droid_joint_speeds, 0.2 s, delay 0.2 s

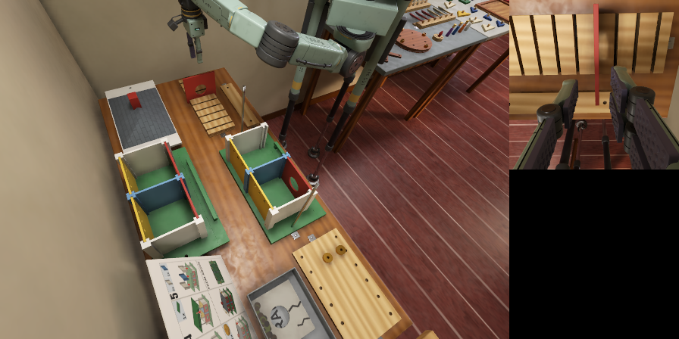R joints 37 112 86 84 69 96 -73, 307 -545 206, 0 1 -100, -76 -65 0, 30. Torso joints 611. Base. Camera 1119 -164 771, -54 -7 -84, -23 97 7

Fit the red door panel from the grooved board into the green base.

[0.00, -0.04, 0.03, 0.03, 0.03, -0.04, -0.01, 0.75, 0.000, 0.000, 0.000, 0.00]
